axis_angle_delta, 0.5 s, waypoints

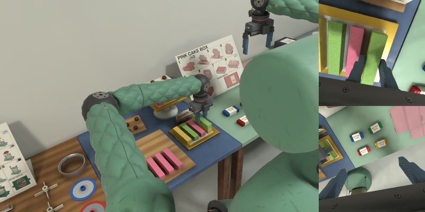R 790 -463 1143, 1 0 -100, 0 -100 0, 110. L 802 -182 837, 0 -1 -100, 19 -98 1, 31. Camera -81 269 1642, 79 -22 -58, -35 -93 -12

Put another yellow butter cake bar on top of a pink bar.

right position: 0.1 0.0 -0.1
left position: -0.1 2.1 3.8; rotation: 0.72 0.70 0.00 0.2
